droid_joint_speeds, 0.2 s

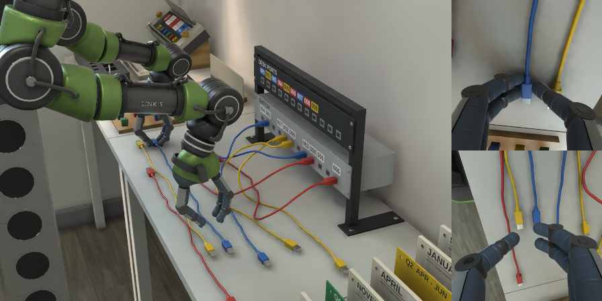R joints -4 -30 107 1 -106 5, 219 -213 886, 18 -2 -98, 98 0 18, 18, tips 0 -18 145, 12 17 147, -12 17 147. L joints 19 -14 83 -16 -103 -15, 254 323 818, 4 10 -99, -100 0 -4, 11, tips 0 15 145, 12 -12 147, -12 -14 147. Torso joints 834. Base. Camera -114 -1194 1527, 32 84 -43, 93 -37 -3

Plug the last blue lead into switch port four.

[0.00, 0.00, 0.00, 0.00, 0.00, 0.00, 0.86, 0.000, 0.000, 0.000, 0.000, 0.000, 0.000, 0.000, 0.000, 0.000, 0.00, 0.00, 0.00, 0.00, 0.00, 0.00, 0.94, 0.000, -0.021, -0.004, 0.000, -0.003, -0.004, 0.000, 0.028, -0.003, 0.000, 0.000, 0.000, 0.00]
